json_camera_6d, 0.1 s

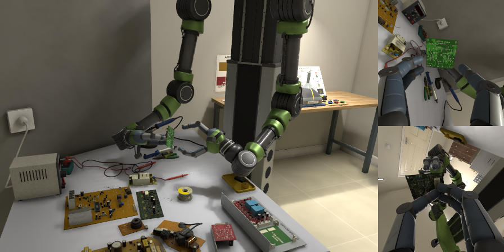R -85 50 1113, 96 4 -27, 25 21 94, 0, tips 0 -11 143, 12 2 144, -12 2 145. L -17 47 1072, -97 -7 24, 12 -97 20, 67, tips 0 43 146, 12 -42 147, -12 -41 147. Base. Camera 543, 2 -95 -31
{"right": {"position": [-0.085, 0.050, 1.113], "rotation": [-0.089, 0.977, -0.192, 0.252, 0.209, 0.945], "gripper": 0.000, "thumb": [0.000, -0.011, 0.143], "index": [0.012, 0.002, 0.144], "middle": [-0.012, 0.002, 0.145]}, "left": {"position": [-0.017, 0.047, 1.072], "rotation": [-0.222, -0.219, -0.950, 0.118, -0.973, 0.197], "gripper": 0.067, "thumb": [0.000, 0.043, 0.146], "index": [0.012, -0.042, 0.147], "middle": [-0.012, -0.041, 0.147]}, "base": [0.000, 0.000, 0.000]}

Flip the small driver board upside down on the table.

{"right": {"position": [-0.086, 0.050, 1.113], "rotation": [-0.089, 0.977, -0.193, 0.252, 0.210, 0.945], "gripper": 0.000, "thumb": [0.000, 0.000, 0.138], "index": [0.012, -0.007, 0.140], "middle": [-0.012, -0.007, 0.140]}, "left": {"position": [-0.030, 0.047, 1.079], "rotation": [-0.226, -0.209, -0.951, 0.112, -0.976, 0.188], "gripper": 0.068, "thumb": [0.000, 0.043, 0.146], "index": [0.012, -0.042, 0.147], "middle": [-0.012, -0.041, 0.147]}, "base": [0.000, 0.000, 0.000]}
